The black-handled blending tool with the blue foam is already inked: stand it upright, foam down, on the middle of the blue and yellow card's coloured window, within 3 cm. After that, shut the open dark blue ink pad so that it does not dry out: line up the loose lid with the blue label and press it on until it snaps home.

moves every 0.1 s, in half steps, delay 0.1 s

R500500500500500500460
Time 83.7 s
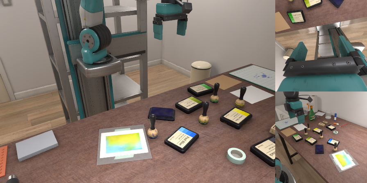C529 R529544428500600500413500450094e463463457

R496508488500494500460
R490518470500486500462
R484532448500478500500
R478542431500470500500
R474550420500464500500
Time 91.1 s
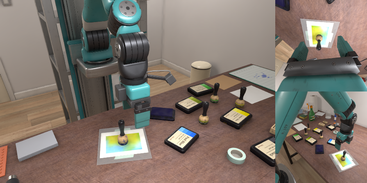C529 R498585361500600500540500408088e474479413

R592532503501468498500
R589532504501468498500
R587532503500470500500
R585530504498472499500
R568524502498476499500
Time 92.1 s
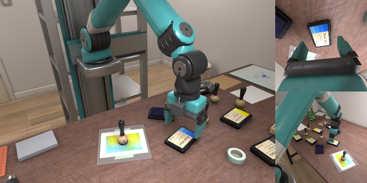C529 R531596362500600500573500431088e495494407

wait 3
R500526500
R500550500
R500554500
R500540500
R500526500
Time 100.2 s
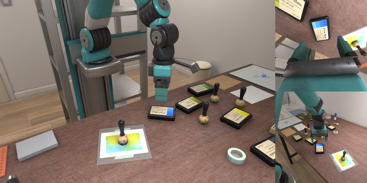C529 R519582396500600500479500402088e483473431

hold
hold
R500500500
hold
hold
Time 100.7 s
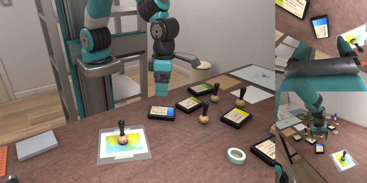C529 R519581396500600500479500402088e483472432

hold
hold
hold
hold
hold
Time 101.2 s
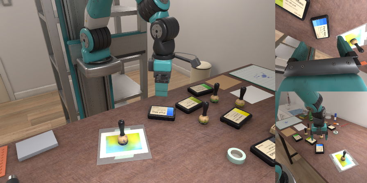C529 R519581396500600500479500402088e483472432

done
